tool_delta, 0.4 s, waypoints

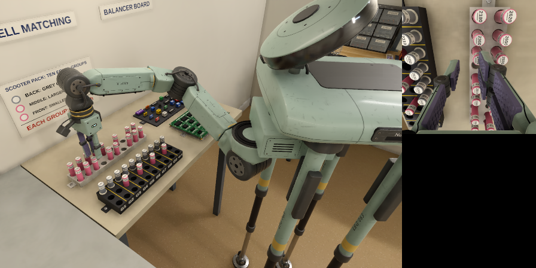R -334 563 637, 1 100 -1, -84 2 55, 27. Base. Camera 668, 2 60 80, 100 -4 0

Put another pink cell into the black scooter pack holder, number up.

R500514509499500500500 B500500500
